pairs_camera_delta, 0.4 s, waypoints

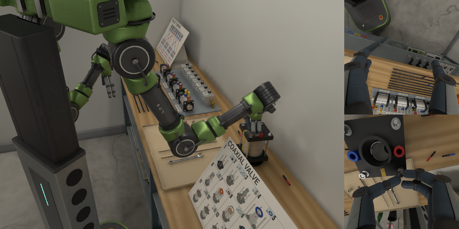R 327 78 1220, 0 84 55, 14 54 -83, 1, tips 0 -10 129, 12 11 131, -12 6 129. L -344 -138 1548, -1 83 55, -46 -49 74, 126, tips 0 75 145, 12 -74 147, -12 -74 147. Base. Camera 1780, 1 -83 -55

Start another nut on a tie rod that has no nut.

R: position x=-1 y=+2 z=+1 rotation rx=-0.1 ry=+0.0 rz=+0.0 grip=-1 thumb thumb_x=+0 thumb_y=+3 thumb_z=-2 index index_x=+0 index_y=-5 index_z=-2 middle middle_x=+0 middle_y=+1 middle_z=+0 | L: position x=-1 y=+0 z=+0 | base forward=+0 left=+0 turn_left=+0.0
